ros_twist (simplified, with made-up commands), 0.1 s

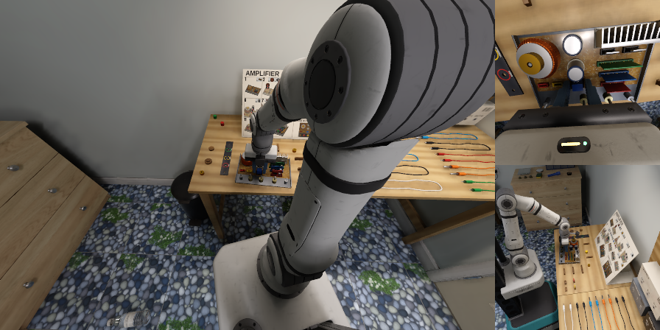R 387 -15 28, 0 0 -100, -35 -94 0, 29. Base. Head -14 50. Camera -2 132 552, 62 -15 -77, -24 -97 0

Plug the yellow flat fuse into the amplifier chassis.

twist: {linear: {x: 0.000, y: 0.000, z: 0.039}, angular: {x: 0.00, y: 0.00, z: 0.00}}
gripper: {position: 0.029}
cmd_vel: {linear: {x: 0.000, y: 0.000}, angular: {z: 0.00}}
head: {pan: 0.00, tilt: 0.00}
